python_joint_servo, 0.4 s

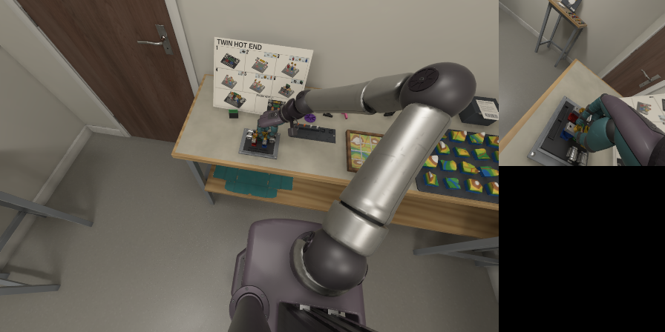R joints 24 57 42 96 10 32 -94, 521 168 87, 0 4 -100, 7 100 4, 2, tips 11 34 124, 19 58 126, 6 44 74, -10 41 66, -21 39 59. Torso joints 774. Base. Camera 7 163 791, 46 7 -88, 14 -99 0
arm.servo_j([0.419, 1.000, 0.726, 1.669, 0.166, 0.554, -1.635])
arm.gripper.move(0.002)
arm.move_thumb(0.011, 0.034, 0.124)
arm.move_index(0.019, 0.058, 0.126)
arm.move_middle(0.006, 0.044, 0.074)
arm.move_ring(-0.010, 0.041, 0.066)
arm.move_little(-0.021, 0.039, 0.059)
torso.move(0.774)
base.move(0.000, 0.000, 0.000)

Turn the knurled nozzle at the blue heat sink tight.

arm.servo_j([0.418, 0.999, 0.726, 1.670, 0.166, 0.553, -1.635])
arm.gripper.move(0.007)
arm.move_thumb(0.016, 0.029, 0.124)
arm.move_index(0.015, 0.063, 0.126)
arm.move_middle(0.006, 0.044, 0.073)
